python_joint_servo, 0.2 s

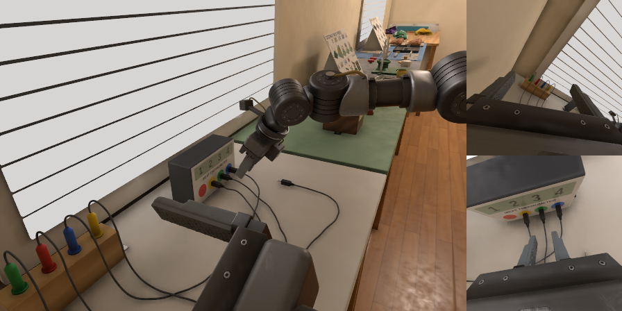R joints 10 19 -8 83 -18 -61 -139, 569 -359 72, 49 -11 -87, -22 -98 0, 30. L joints -16 1 -9 115 -5 -14 -160, 502 154 269, 97 -24 -7, -20 -91 37, 110. Torso joints 890. Camera 374 272 439, 30 -84 -45, -95 -32 -4
right.servo_j([0.179, 0.327, -0.146, 1.443, -0.312, -1.057, -2.431])
right.gripper.move(0.030)
left.servo_j([-0.279, 0.009, -0.164, 2.014, -0.079, -0.238, -2.785])
left.gripper.move(0.110)
torso.move(0.890)

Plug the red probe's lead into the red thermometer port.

right.servo_j([0.048, 0.367, -0.057, 1.559, -0.378, -1.038, -2.407])
